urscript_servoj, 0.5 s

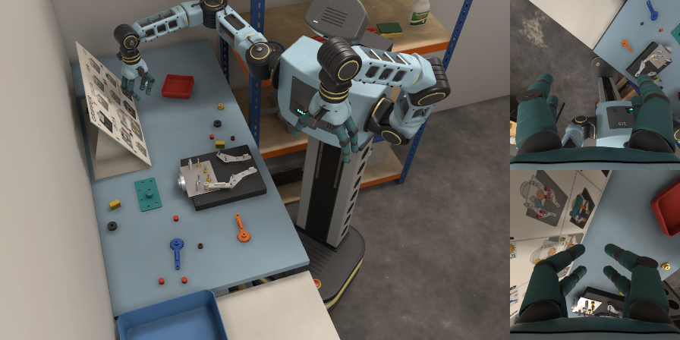R joints 71 115 -76 92 -78 87 -13, 259 -625 151, 1 7 -100, -98 17 0, 26, tips 18 -21 131, 19 21 131, -19 20 131, -19 -21 131. L joints 162 15 -136 60 -26 115 -60, 412 166 532, 0 0 -100, 0 -100 0, 112, tips 19 66 131, 19 -66 131, -19 -66 131, -19 66 131. Torso joints 715. Base. Camera 1174 497 1375, -54 -36 -76, -58 81 2
servoj([1.2415, 2.0103, -1.3334, 1.6040, -1.3671, 1.5197, -0.2232]) # right
rq_move(196) # right
set_thumb([0.018, -0.021, 0.131]) # right
set_index([0.019, 0.021, 0.131]) # right
set_middle([-0.019, 0.020, 0.131]) # right
set_ring([-0.019, -0.021, 0.131]) # right
servoj([2.8223, 0.2666, -2.3661, 1.0397, -0.4528, 2.0048, -1.0506]) # left
rq_move(0) # left
set_thumb([0.019, 0.066, 0.131]) # left
set_index([0.019, -0.066, 0.131]) # left
set_middle([-0.019, -0.066, 0.131]) # left
set_ring([-0.019, 0.066, 0.131]) # left
set_torso([0.715])
set_base([0.000, 0.000, 0.0000])

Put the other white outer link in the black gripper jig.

servoj([1.2531, 1.9992, -1.6128, 1.1321, -1.2572, 1.3517, -0.4839]) # right
rq_move(195) # right
set_thumb([0.018, -0.020, 0.131]) # right
servoj([2.8210, 0.2654, -2.3664, 1.0363, -0.4536, 2.0071, -1.0522]) # left
set_base([0.000, 0.000, -0.0002])
